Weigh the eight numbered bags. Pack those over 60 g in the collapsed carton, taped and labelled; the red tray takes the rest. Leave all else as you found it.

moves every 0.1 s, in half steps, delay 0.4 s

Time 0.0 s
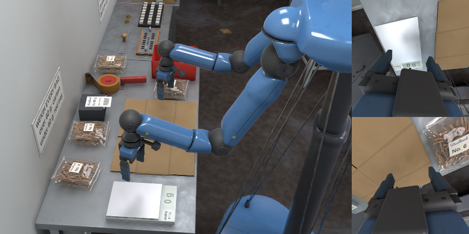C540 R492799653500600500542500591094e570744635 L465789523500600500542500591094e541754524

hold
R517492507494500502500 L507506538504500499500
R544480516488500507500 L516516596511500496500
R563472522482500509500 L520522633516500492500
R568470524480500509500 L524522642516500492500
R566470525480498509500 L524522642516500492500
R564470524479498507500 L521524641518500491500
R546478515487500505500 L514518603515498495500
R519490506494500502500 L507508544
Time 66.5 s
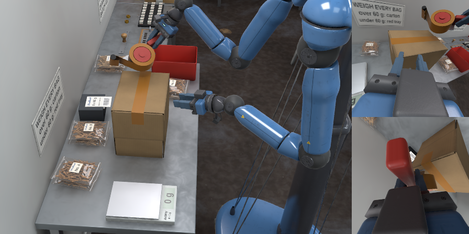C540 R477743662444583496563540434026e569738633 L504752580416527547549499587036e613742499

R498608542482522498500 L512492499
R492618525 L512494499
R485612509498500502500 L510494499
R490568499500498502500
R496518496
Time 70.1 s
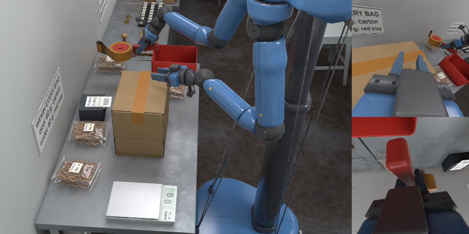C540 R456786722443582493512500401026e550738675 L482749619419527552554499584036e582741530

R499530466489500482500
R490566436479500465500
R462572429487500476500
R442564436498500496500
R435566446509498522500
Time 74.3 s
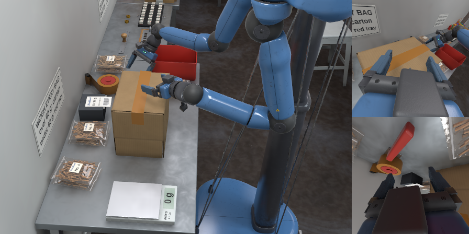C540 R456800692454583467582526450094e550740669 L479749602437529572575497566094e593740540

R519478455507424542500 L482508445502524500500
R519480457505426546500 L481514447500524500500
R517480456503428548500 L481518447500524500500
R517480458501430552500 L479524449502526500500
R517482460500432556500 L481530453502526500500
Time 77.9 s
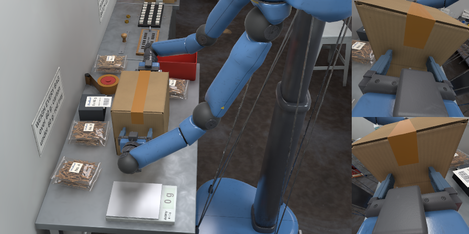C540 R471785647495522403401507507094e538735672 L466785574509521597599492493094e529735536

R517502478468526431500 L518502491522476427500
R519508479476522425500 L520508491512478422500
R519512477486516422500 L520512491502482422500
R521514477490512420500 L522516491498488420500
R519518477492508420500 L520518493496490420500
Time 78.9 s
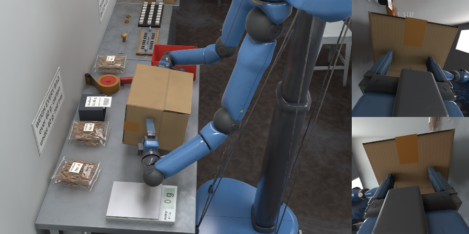C540 R481779639473498404489599501094e558743662 L476779566485498599510401500094e547742538

R521530475496500418500 L520528493494498418500
R517536476496500418500 L518534495496498418500
R515540478496500418500 L516540496496500418500
R515544480496498420500 L514542498496500420500
R510550484496498428500 L510548502496498426500
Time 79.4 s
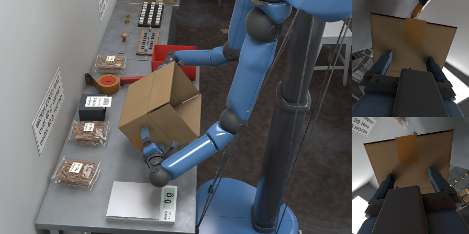C540 R486785635475514404561579496094e566744658 L481785561487515598439421504094e552743539

R506552488498498438500 L506552506496498438500
R504544490499498462500 L504544508497498462500
R504532492500498486500 L502530506500498486500
R506516504 L502518496500498496500
R506506516 L501506482
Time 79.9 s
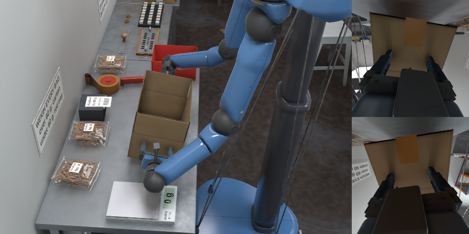C540 R490796632489523403598517493094e560743660 L485796558502524597402483506094e544740534

R503500526 L499500472
R501500528 L499500472
R499500518 L499500482
hold
L500500500
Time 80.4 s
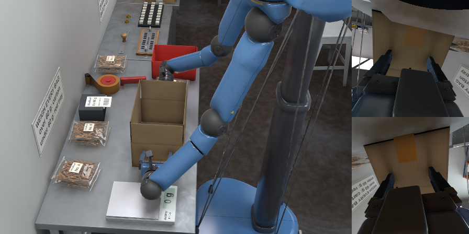C540 R490803633494524403600501494094e553741664 L485803557506524597400501506094e535737529

hold
hold
hold
L476502495479508521500
L452506491459516545500
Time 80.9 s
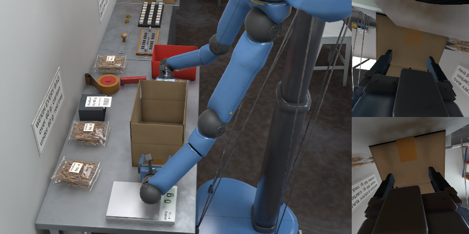C540 R490803637494524403600501494094e551741665 L485803553506524597400501506094e532735526

L440504488448520555500
L436504486446524561500
L432502484444528564500
L430502482444532564500
L430500482446534565500
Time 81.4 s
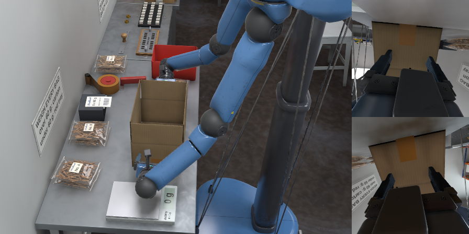C540 R490803637494524403600501494094e551741665 L480804552506540591402486513094e535737530

L430498482446536563500
L430496482444538562500
L430496482444540560500
L430492482444540560500
L430490484444540558500
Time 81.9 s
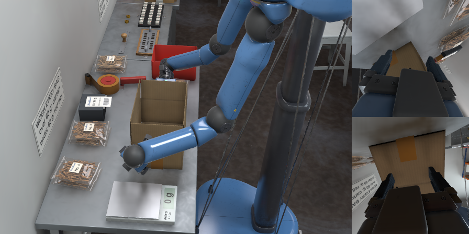C540 R490803637494524403600501494094e551741665 L461805547490580559432451554094e541740538

L430490484442540558500
L430488484442538558500
L448490491455528545500
L476496495479514521500
hold
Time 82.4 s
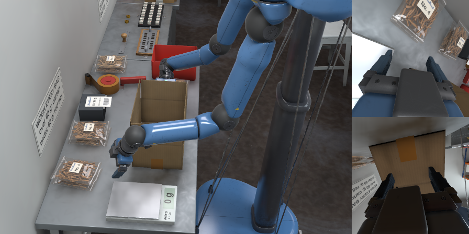C540 R490803637494524403600501494094e551741665 L442803543456587523487468594094e546742543

hold
L502500500500498500500
hold
hold
L448506507500504500500
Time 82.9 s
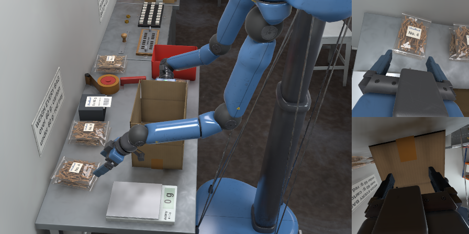C540 R490803637494524403600501494094e551741665 L431801540434574510514500599094e548742544

L398512515500508500500
L390516515500508500500
L410524514500506498500
L436530510500504500500
L468540505
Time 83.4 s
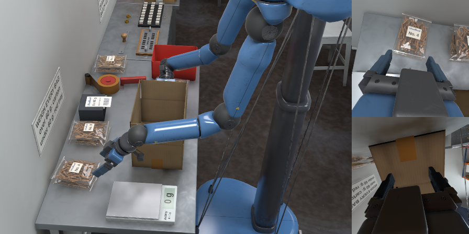C540 R491803637494524403600501494094e551741665 L427801541433574510514500599094e543741544

L494548502500500500460
L502534500500500500460
L504514498500500498490
L502504498500500498490
L500502500500500500490
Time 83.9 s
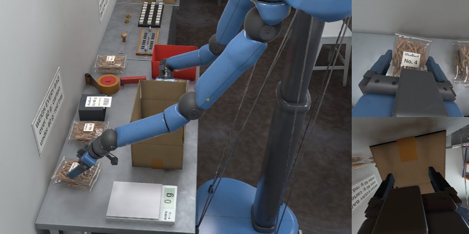C540 R490803637494524403600500494094e551741665 L405809544434574513519500598094e515728542

L500502500500500500490
L500500500500500500490
L500498500500500500490
L500500500500500500490
L500500500500500500490
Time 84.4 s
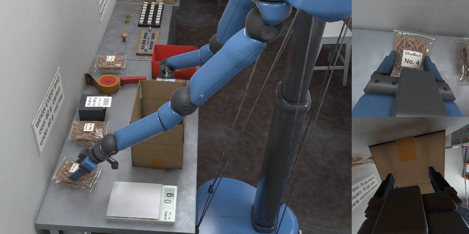C540 R490803637494524403600501494094e551741665 L406814544434574513519500598083e509724542

L500500500500500500490
L500500500500500500490
L500500500500500500490
L500500498500500500490
L500500498500500500490
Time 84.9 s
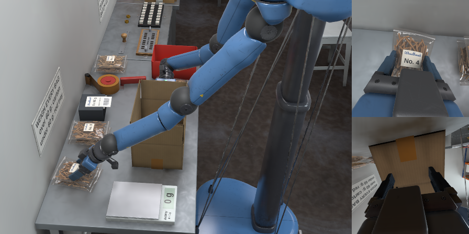C540 R490803637494524403600501494094e551741665 L406814544434574513519499598070e509724542

L500500500500500500490
L500500500500500500490
L500500500500500500490
L500500500500500500490
L500500500500500500490
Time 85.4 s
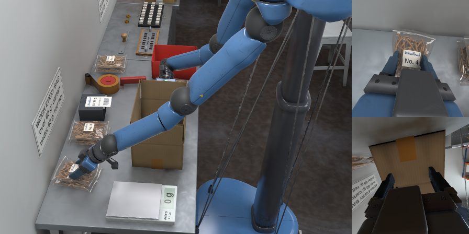C540 R490803637494524403600501494094e551741665 L406814544434574514519499598053e509724542

L500500500500500500490
L500500500500500500490
L500500500500500500490
L500500500500500500490
L500500500500500500492
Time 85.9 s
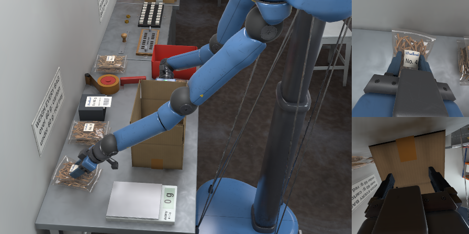C540 R490803637494524403600501494094e551741665 L406814544434574514520499598041e509723542

hold
L500500500500500500490
hold
hold
hold
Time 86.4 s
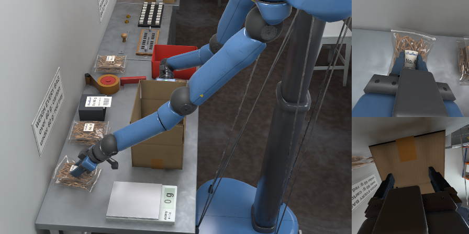C540 R490803637494524403600501494094e551741665 L406814544434574514520499598036e509723542

hold
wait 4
L500500502
L500498504498502498500
L504480502
L508460500
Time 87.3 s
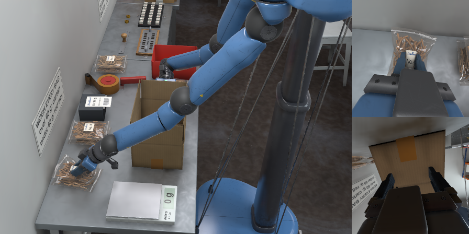C540 R490803637494524403600501494094e551741665 L406814544434574514520499598027e509723542

L510450498
L510442496
L512430496
L508450498
L502480500
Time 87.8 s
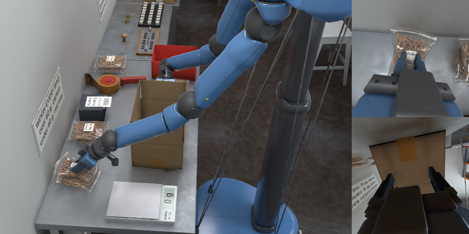C540 R490803637494524403600500494094e551741665 L406808545435575514520500598027e515728542

hold
hold
hold
hold
L502498500
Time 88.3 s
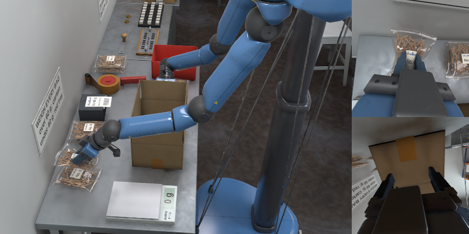C540 R490803637494524403600501494094e551741665 L409797544435575514520500598027e524734543

hold
L502496500
L502482498
L504472498
L504478500
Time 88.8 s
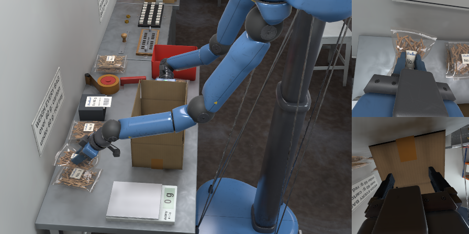C540 R490803637494524403600501494094e551741665 L409797544435574514520500598027e524734543

hold
L500496500
hold
hold
hold
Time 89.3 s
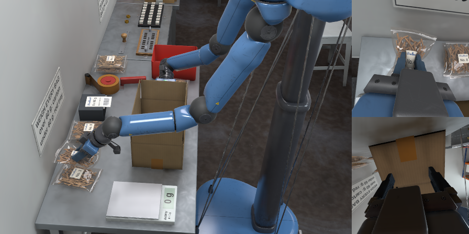C540 R490803637494524403600501494094e551741665 L409793544435575514520500598027e526734543

hold
hold
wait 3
L508500496
L547498473500496500500
L587496448500494500500
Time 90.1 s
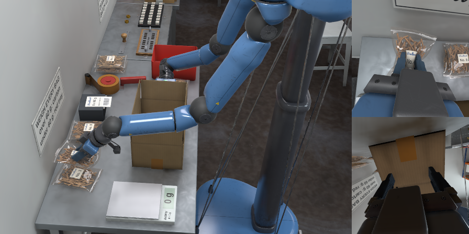C540 R490803637494524403600501494094e551741665 L409792544435575514520500598027e526734543

L608492439500494502500
L610486437500496502500
L610486437500496500500
L608488437500494500500
L606494439500494500500
L606500439500494500500
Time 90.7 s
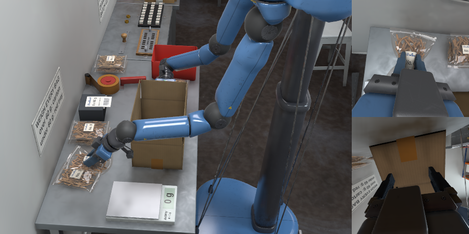C540 R490803637494524403600500494094e551741665 L424792535434574511517500599027e542741542

L598524443500492500500
L583548452500492500500
L549564471500494500500
L516568490
L500568498
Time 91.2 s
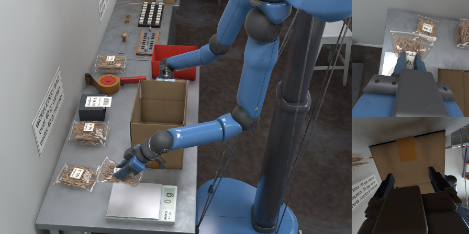C540 R490803637494524403600501494094e551741665 L454789518433574508512500599027e566744546

L498562500498500498539
L500538500
L502512500500500500500
hold
hold
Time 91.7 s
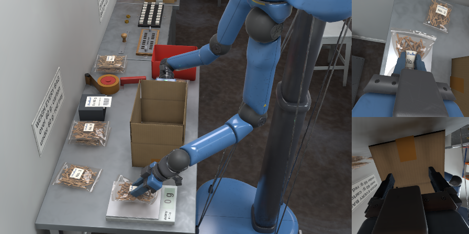C540 R490803637494524403600501494094e551741665 L465806511433574506508500600027e571744549

hold
hold
hold
L500496500
L500474500
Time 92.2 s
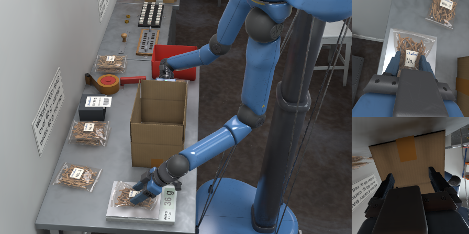C540 R491803637494524403600501494094e551741665 L465810511433574505508500600059e569744548

L504452500500500496528
L524452501499500478500
L548464497497500458500
L566486496496500442500
L576502494494500432500
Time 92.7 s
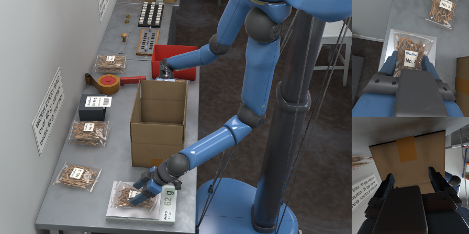C540 R490803637494524403600501494094e551741665 L465808511433574505508500600066e570744549

L580508494494500428500
L576506494496500432500
L548502497497500458500
L518500499498500484500
hold
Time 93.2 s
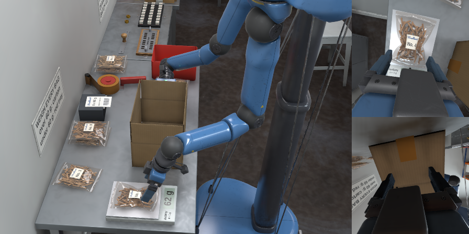C540 R490803637494524403600501494094e551741665 L479801510468595502508500600094e567744547

hold
hold
L456504503500504500500
L414508504500506500500
L398510503500508500500
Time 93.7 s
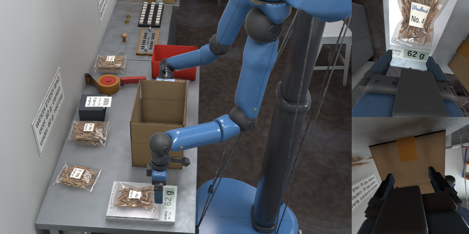C540 R490803637494524403600501494094e551741665 L489802509500600500508500600094e561744544

L402514503500508500500
L418524502500506500500
L440534500500504500500
L470546501
L492550500500502502500
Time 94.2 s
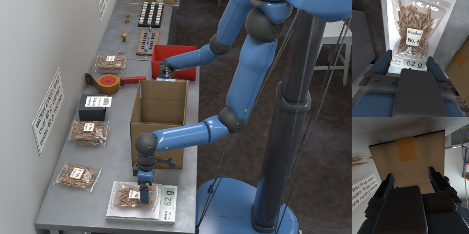C540 R491803637494524403600501494094e551741665 L475803510500600500512500599094e549742540

L502532500
L502510500
hold
L502502500500500500490
L502502500500500500490
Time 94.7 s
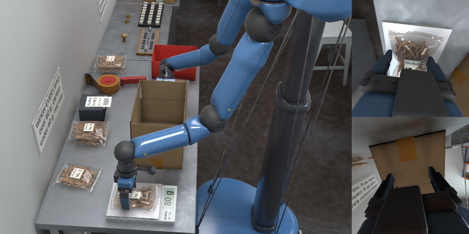C540 R490803637494524403600501494094e551741665 L461814510501600500516500599094e534738536

L502502500500500500490
L500500500500500500490
L500500498500500500490
L500500498500500500490
L500500500498500500490
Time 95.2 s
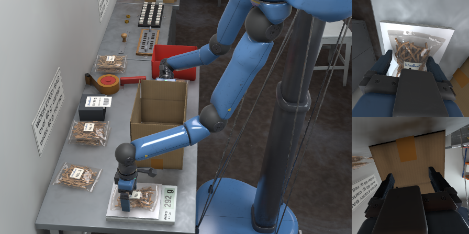C540 R490803637494524403600501494094e551741665 L461815511500600500516500599087e534738536

L500500500498500500490
L500500500500500500490
L500500498500500500490
L500500498500500500490
L500500500500500500490
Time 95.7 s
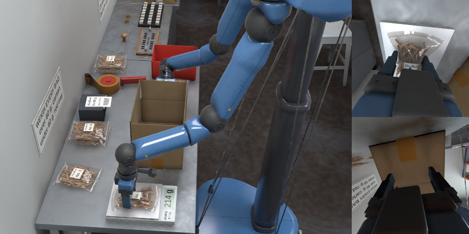C540 R490803637494524403600501494094e551741665 L461815511500600500516500599066e534738536

L500500500500500500490
L500500500500500500490
L500500500500500500490
L500500500500500500490
hold
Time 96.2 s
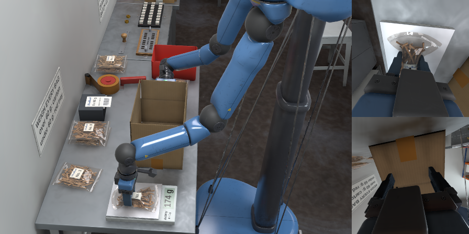C540 R490803637494524403600501494094e551741665 L461815511500600500516500599042e534738536

hold
L500496500
L500466500
L500432500
L500414500
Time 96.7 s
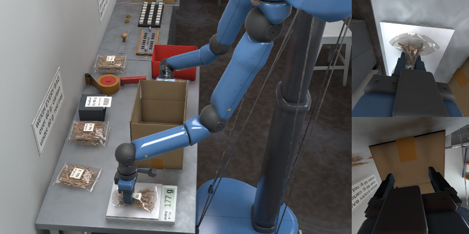C540 R490803637494524403600501494094e551741665 L461815511500600500516500599026e534738536

L502418500
L502450500500500500500
hold
L500500500
hold
